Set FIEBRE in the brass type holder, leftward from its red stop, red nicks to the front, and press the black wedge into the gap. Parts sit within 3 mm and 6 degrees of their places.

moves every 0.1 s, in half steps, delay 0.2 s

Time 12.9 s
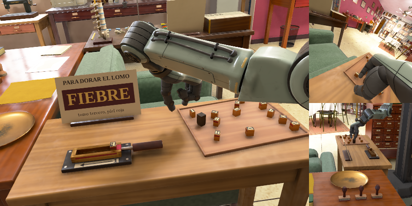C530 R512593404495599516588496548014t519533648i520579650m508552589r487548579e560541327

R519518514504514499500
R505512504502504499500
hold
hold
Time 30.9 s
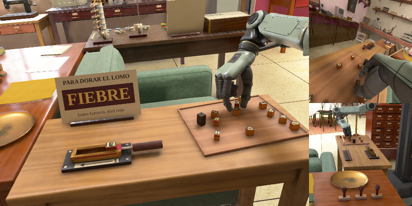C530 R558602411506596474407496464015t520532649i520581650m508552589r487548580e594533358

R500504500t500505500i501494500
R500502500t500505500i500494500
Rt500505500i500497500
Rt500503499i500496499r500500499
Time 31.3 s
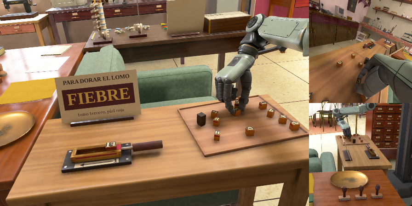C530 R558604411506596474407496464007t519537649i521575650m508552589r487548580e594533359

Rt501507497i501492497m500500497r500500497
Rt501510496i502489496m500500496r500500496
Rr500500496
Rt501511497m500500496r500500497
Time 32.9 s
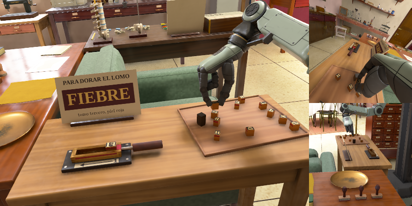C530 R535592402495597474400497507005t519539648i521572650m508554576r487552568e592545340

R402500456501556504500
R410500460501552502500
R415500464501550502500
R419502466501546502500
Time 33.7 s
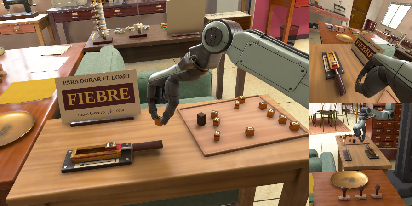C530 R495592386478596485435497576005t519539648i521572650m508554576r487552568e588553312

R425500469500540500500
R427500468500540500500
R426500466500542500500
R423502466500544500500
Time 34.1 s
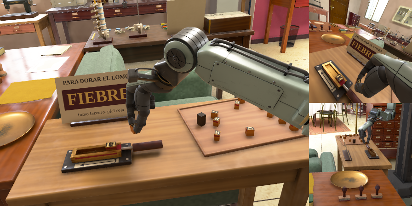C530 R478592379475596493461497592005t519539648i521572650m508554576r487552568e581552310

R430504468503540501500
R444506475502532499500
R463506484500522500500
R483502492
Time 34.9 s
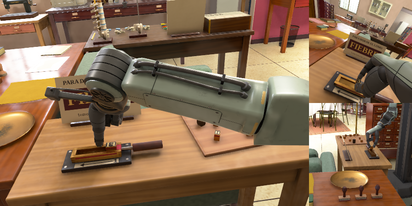C530 R459593371474597503498496600005t519539648i521572650m508554576r487552568e560545310

R501504502500502500500
R504506502498504501500
R503512501
R503520501
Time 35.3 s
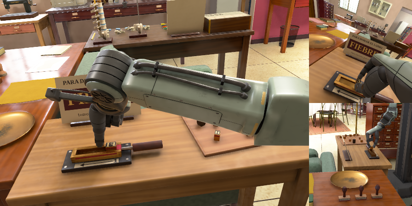C530 R459594371474596503499496600005t519539648i521572650m508554576r487552568e560545310

R500520500
R500516500
R500512500
R503510501
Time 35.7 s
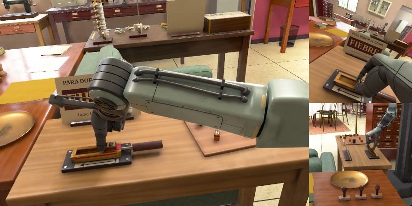C530 R459598371474596503500497600005t519539648i521572650m508554576r487552568e560545310

R503504501
R503502501
hold
hold
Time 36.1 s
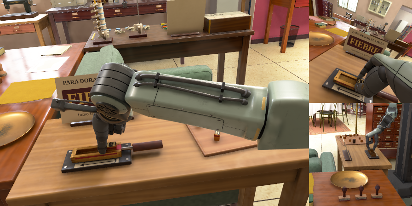C530 R460600371474596503500497600005t519539648i521572650m508554576r487552568e560545310

Rt502508498i501493498
R500502500t500503499i500498499
Rt500499500i500501500
hold
R500498500i500501500
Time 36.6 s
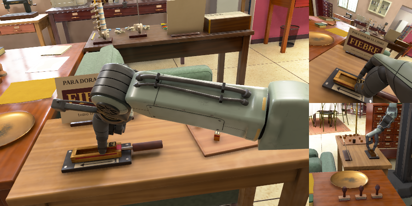C530 R460600371474596503500497600006t520538648i521572650m508554576r487552568e560545310

R500496500t500499500i500502500
R500490500t500497500i499503500
R503484501t500493500i499507500m500499503r500498503
R504476502501502502500t500493500i499508500m500499504r500497507
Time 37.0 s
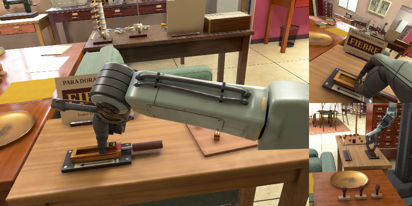C530 R460599371474596503500497600009t519536649i521575650m508554576r487552568e560545310

R509470503501504502500i499506500m500499509r500497508
R531468510501508504500m500500506r500499507
R559474518498512508500m500501505r500499505
R590486528499520513500m500500503
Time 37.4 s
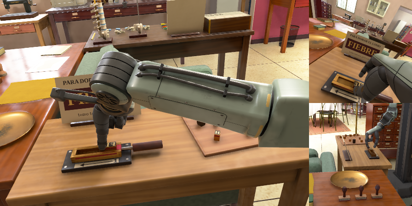C530 R461595371473596504501496600019t519530649i520582650m508553581r487549574e561546310

R615496537501526516500m500500503r500500502
R627502539502528518500
R630504541504530519500m499500502
R629504542504530519500
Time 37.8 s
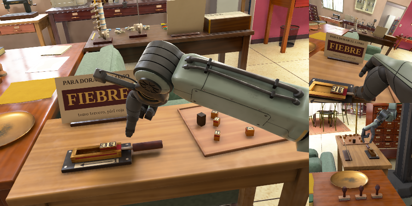C530 R482591379464593509518497598020t519529648i520583650m508553587r487548579e576552307

R629504540505530518500m500500502
R629510540507530517500m500500501
R629518540508530519500
R623524537509530516500
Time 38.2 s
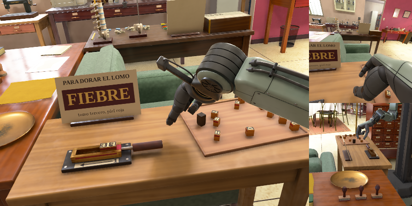C530 R510591388454586521540499592020t519529648i520583650m508553589r487549580e597556299

R610528533509528513500
R581528527508522512500
R553528517505514507500
R528522510502508503500
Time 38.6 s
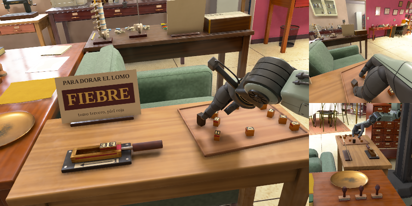C530 R536596396449578536557500582020t519529648i520583650m508553589r487549580e610556289

R509514503
R503508501
hold
hold
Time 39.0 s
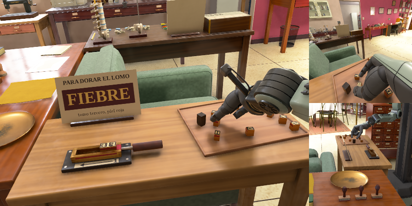C530 R541600398449576539561500579020t519529648i520583650m508553589r487549580e612556285

hold
R498510501t500503500i500497500
R498518501t500505500i500496500
R498520501i500496500
R501518502t500504500i500495500
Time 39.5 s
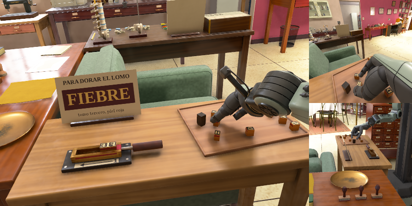C530 R541601398449577539561500579019t519529648i520583650m508553589r487549580e612556286

R501512502t500504500
R500506500i500495500
Rt500503500i500495500
R500500500t500504500i501495500
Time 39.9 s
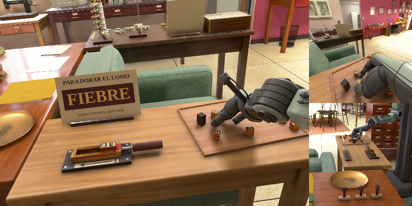C530 R541605398449576539561500579010t519536649i521577650m508553589r487549580e611556286

Rt500504500i501495500
Rt500501499i500498499
Rt501505498i501494498m500500498r500500498
Rt501509497i501491497m500500496r500500496
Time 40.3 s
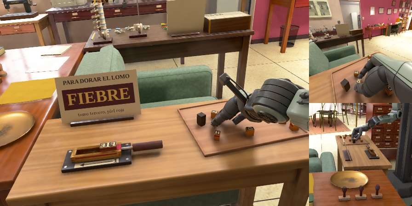C530 R541605398449576539561500579006t519538649i521573651m508553589r487549580e611556286

hold
R500498500t501509498i501491497m500500496r500500496
R500492500m500500496r500500497
R500482500m500500496r500500497
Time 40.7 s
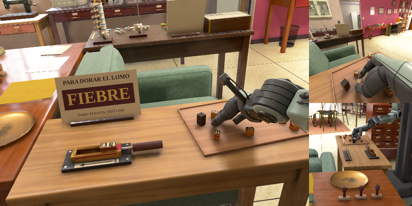C530 R541605398449577539561500579005t520538648i521572650m508553586r487549576e611556286

R493470497500498500500t501510498m500500496r500501497
R482462495500494500500
R457460486500490500500m500500497r500501497
R428462477500484500500m500500497r500501497
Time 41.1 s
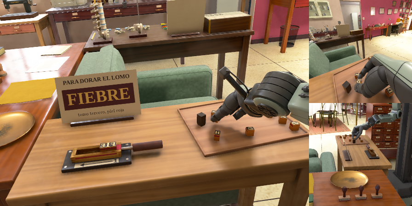C530 R540600398449576539560500580005t519538648i521572650m508553580r487549572e612556286

R401472469500478500500
R383482464500472500500m500501497r500501498
R375490462500470500500
R373498461500470500500
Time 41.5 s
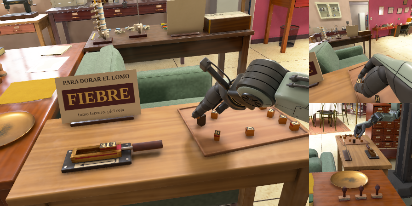C530 R522593392444577532549500587005t520538649i521572650m508553577r487551569e609556290

R373500461498470501500
R373500461498470501500
R373500461498470501500
R373500461500470500500
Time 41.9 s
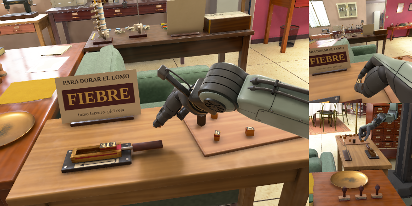C530 R494592383439577519529500596006t520539649i521572650m508554575r487551568e599556297

R379502462500470500500
R390504467499474503500
R417506475499480503500
R447506483498486501500
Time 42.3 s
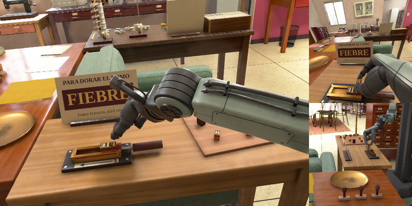C530 R466592374436577506508499600006t520539649i521572650m508554575r487551568e584554304

R474506491498492501500
R492504498
hold
hold
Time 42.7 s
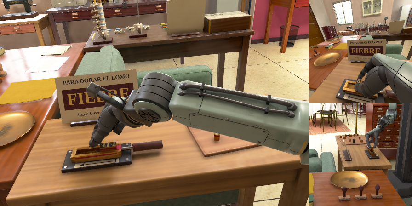C530 R456594370436577500499500600006t520539649i521572650m508554575r487551568e576552306

hold
R501502502497498499500
R502506503
R502514503
R502520499499500498500
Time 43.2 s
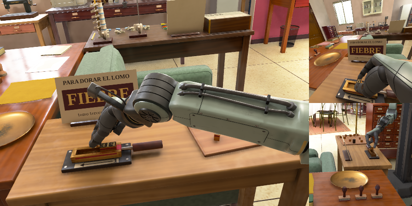C530 R456594371436577499499500600006t520539649i521572650m508554575r487551568e576552307

R502520499
R500516500500500500500
R501512502
R503510501
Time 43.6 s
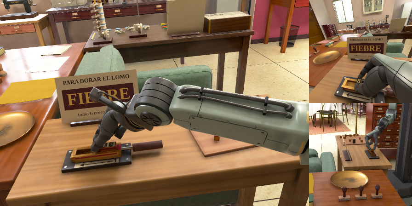C530 R456598371436577498498502600006t520539649i521572650m508554575r487551568e575551307

R503506501
R503502501
R503502501
hold
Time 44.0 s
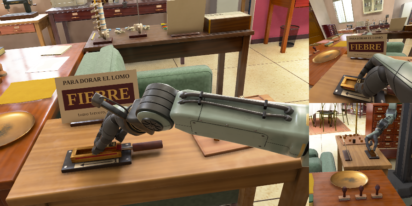C530 R456600371436577498498501600006t520538649i521572650m508554575r487551568e575551307

hold
Rt501505499i501496499
R500504500t500501500i500501500
Rt500499500
hold
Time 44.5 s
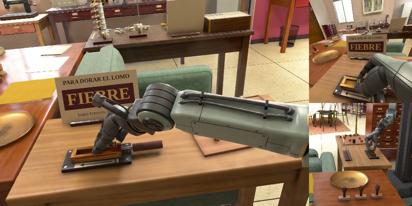C530 R457600371436577498498501600006t520538649i521572650m508554575r487551568e576552307

R500502500t500500499i499502500
R500498500t500500499
R500492500t501496499i499507500m500500501r500500501
R501484502t500491500i498512500m500500502r500498506
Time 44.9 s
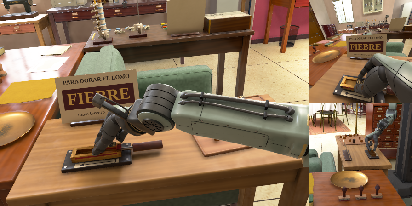C530 R457600371436577498498501600008t519536649i522572649m508554575r487551568e576552307

R504474502t500493500i499509500m500498508r500497508
R508468504m500496508r500498508
R527468515m500498509r500500506
R551474528500498500500t500500501i500499501m500499504r500500504
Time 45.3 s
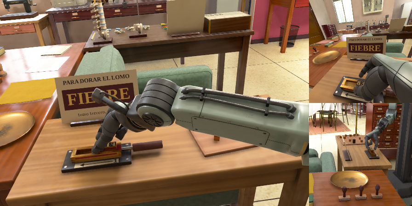C530 R457597371436577498498502600020t519529648i520583649m508554579r487549573e576552307

R580484542501498497500m500500503
R601492555501498497500i500499500m500501502
R611498559501498497500
R614500560501498497500m500501502
